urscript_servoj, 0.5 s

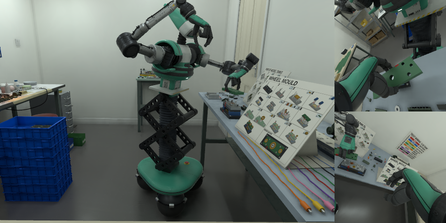R joints 73 105 -16 121 116 -89 14, 335 -344 1202, 1 0 -100, 97 26 1, 24, tips 15 27 125, 23 66 126, 6 67 125, -10 40 66, -21 39 59. L joints 78 24 -63 88 107 -97 -72, 429 2 936, -1 -1 -100, 73 69 -2, 52, tips 15 -13 125, 24 -79 125, 6 -80 125, -10 -43 56, -22 -42 51. Torso joints 220. Base. Camera 743 -1418 1164, -47 84 -26, 87 49 2
servoj([1.2658, 1.8310, -0.2735, 2.1161, 2.0197, -1.5574, 0.2512]) # right
rq_move(191) # right
set_thumb([0.015, 0.027, 0.125]) # right
set_index([0.023, 0.066, 0.126]) # right
set_middle([0.006, 0.067, 0.125]) # right
set_ring([-0.010, 0.040, 0.066]) # right
set_little([-0.021, 0.039, 0.059]) # right
servoj([1.3567, 0.4182, -1.1044, 1.5346, 1.8676, -1.6875, -1.2630]) # left
rq_move(118) # left
set_thumb([0.015, -0.013, 0.125]) # left
set_index([0.024, -0.079, 0.125]) # left
set_middle([0.006, -0.080, 0.125]) # left
set_ring([-0.010, -0.043, 0.056]) # left
set_little([-0.022, -0.042, 0.051]) # left
set_torso([0.220])
set_base([0.000, 0.000, 0.0000])

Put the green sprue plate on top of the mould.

servoj([1.2702, 1.8322, -0.2750, 2.1187, 2.0224, -1.5579, 0.2532]) # right
rq_move(192) # right
set_middle([0.006, 0.066, 0.125]) # right
servoj([1.5554, -0.0301, -1.2526, 0.9447, 1.9117, -1.7610, -1.5702]) # left
rq_move(157) # left
set_thumb([0.018, -0.052, 0.114]) # left
set_index([0.022, -0.060, 0.122]) # left
set_middle([0.005, -0.061, 0.120]) # left
set_ring([-0.011, -0.043, 0.055]) # left
set_base([0.000, 0.000, 0.0004])
